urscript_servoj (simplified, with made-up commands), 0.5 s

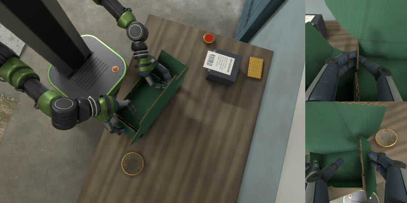R joints -2 -2 109 49 -74 79, 571 -104 128, 58 14 -80, 4 -99 -15, 60, tips 0 -39 145, 12 38 147, -12 38 147. L joints -7 -10 92 67 -37 32, 585 116 49, 90 0 -44, 1 -100 0, 0, tips 0 9 144, 12 -5 146, -12 -5 146. Torso joints 664. Base. Camera 710 -117 929, -14 15 -98, 78 63 -1
right: servoj([-0.0389, -0.0327, 1.9028, 0.8626, -1.2873, 1.3873])
right: rq_move(134)
right: set_thumb([0.000, -0.039, 0.145])
right: set_index([0.012, 0.038, 0.147])
right: set_middle([-0.012, 0.038, 0.147])
left: servoj([-0.1176, -0.1747, 1.6118, 1.1758, -0.6435, 0.5509])
left: rq_move(255)
left: set_thumb([0.000, 0.009, 0.144])
left: set_index([0.012, -0.005, 0.146])
left: set_middle([-0.012, -0.005, 0.146])
set_torso([0.664])
set_base([0.000, 0.000, 0.0000])

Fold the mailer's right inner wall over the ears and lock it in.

right: servoj([0.2245, 0.0217, 1.9223, 1.1040, -1.5052, 1.3588])
right: rq_move(136)
right: set_index([0.012, 0.037, 0.147])
right: set_middle([-0.012, 0.037, 0.147])
left: servoj([-0.1312, -0.1736, 1.5733, 1.2524, -0.5986, 0.4498])
left: set_thumb([0.000, -0.009, 0.135])
left: set_index([0.012, 0.009, 0.139])
left: set_middle([-0.012, 0.010, 0.139])
set_base([0.000, 0.000, 0.0002])
